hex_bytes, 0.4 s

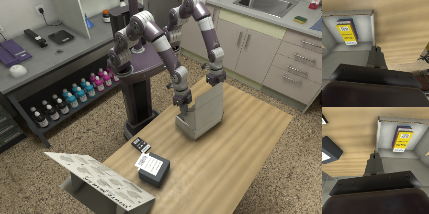R 111 820 697, 16 97 -19, 62 5 79, 2. L 300 820 847, 15 97 -20, 90 -5 43, 3. Base. Camera 993, -1 74 67, 100 1 0

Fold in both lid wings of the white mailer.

85A8DC8408316C3BA3FFC86272884F7BA6CA459FFF800800800
